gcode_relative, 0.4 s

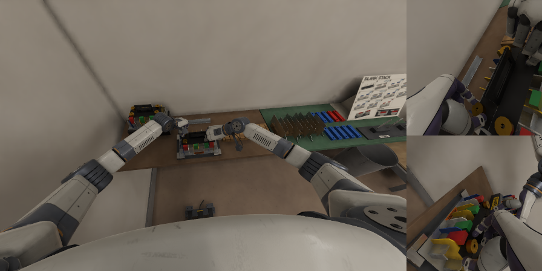R 568 -109 102, 43 6 -90, -8 100 3, 26, tips 15 18 123, 15 75 126, 6 43 73, -10 41 63, -21 40 59. L 631 44 103, 1 -1 -100, -81 59 -2, 9, tips 20 -30 124, 15 -63 125, 7 -45 63, -10 -43 55, -22 -42 50. Base. Head -7 53. Camera 124 -9 745, 59 -7 -80, -12 -99 0

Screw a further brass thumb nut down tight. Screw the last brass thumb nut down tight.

T1 G91 G1 X0.0 Y0.0 Z0.0 A0.0 B0.0 C0.0 S22.8
T1 M100 (thumb) 2.3 7.7 0.8
T1 M100 (index) 0.2 -2.6 0.0
T1 M100 (middle) 0.1 -0.1 1.0
T1 M100 (ring) 0.1 -0.3 2.6
T2 G91 G1 X-0.3 Y0.4 Z-0.2 A0.1 B-0.2 C-1.4 S0.0
T2 M100 (thumb) -1.9 -0.4 -0.1
